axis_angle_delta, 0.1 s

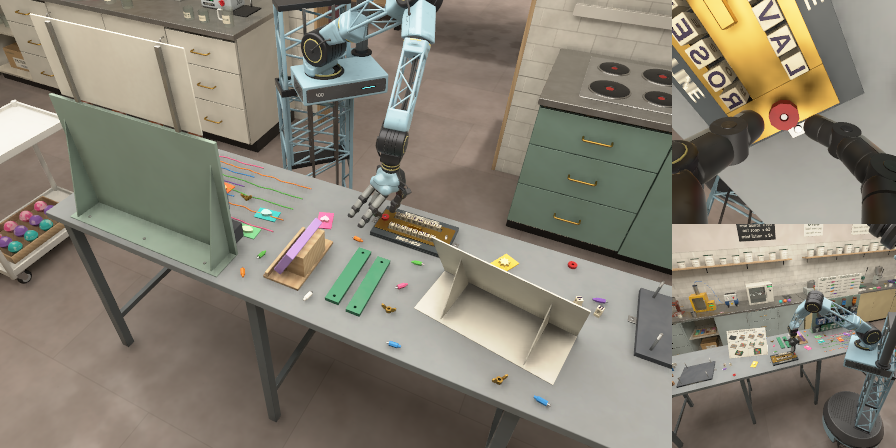R 682 28 63, 0 -2 -100, 24 -97 2, 32, tips 0 -29 175, 30 125 157, 0 27 178, -30 125 156. Base. Camera 1905 -542 1192, -71 23 -66, 31 95 -1

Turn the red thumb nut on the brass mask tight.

position: 0.0 0.0 -0.1; rotation: 0.00 0.00 1.00 13.9; gripper: 3.3; thumb: 0.0 0.0 0.0; index: 0.0 0.0 0.0; middle: 0.0 0.0 0.0; ring: 0.0 0.0 0.0
base: 0.0 0.0 0.0
